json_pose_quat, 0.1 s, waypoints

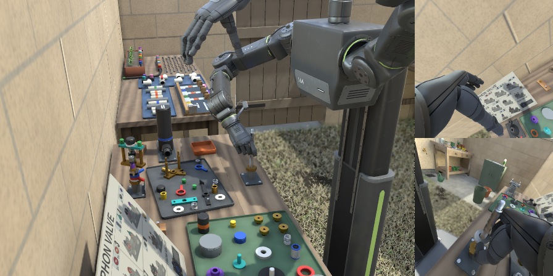R 288 -69 950, -38 1 -93, 0 100 1, 16, tips 14 19 91, 15 58 91, 6 37 56, -9 35 50, -18 34 45. L 543 340 1383, 0 0 -100, -100 0 0, 81, tips 13 10 103, 18 -89 104, 3 -90 105, -11 -90 102, -24 -88 86. Base. Camera 745 993 1522, -25 -88 -40, -96 28 -3
{"right": {"position": [0.288, -0.069, 0.950], "rotation": [0.191, 0.003, -0.982, -0.003], "gripper": 0.016, "thumb": [0.014, 0.019, 0.091], "index": [0.015, 0.058, 0.091], "middle": [0.006, 0.037, 0.056], "ring": [-0.009, 0.035, 0.050], "little": [-0.018, 0.034, 0.045]}, "left": {"position": [0.543, 0.340, 1.383], "rotation": [0.001, 0.707, -0.707, -0.001], "gripper": 0.081, "thumb": [0.013, 0.010, 0.103], "index": [0.018, -0.089, 0.104], "middle": [0.003, -0.090, 0.105], "ring": [-0.011, -0.090, 0.102], "little": [-0.024, -0.088, 0.086]}, "base": [0.000, 0.000, 0.000]}

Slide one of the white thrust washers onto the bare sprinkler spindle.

{"right": {"position": [0.288, -0.069, 0.921], "rotation": [0.195, 0.002, -0.981, -0.001], "gripper": 0.001, "thumb": [0.014, 0.023, 0.090], "index": [0.015, 0.052, 0.089], "middle": [0.006, 0.037, 0.054], "ring": [-0.009, 0.035, 0.049], "little": [-0.018, 0.034, 0.044]}}
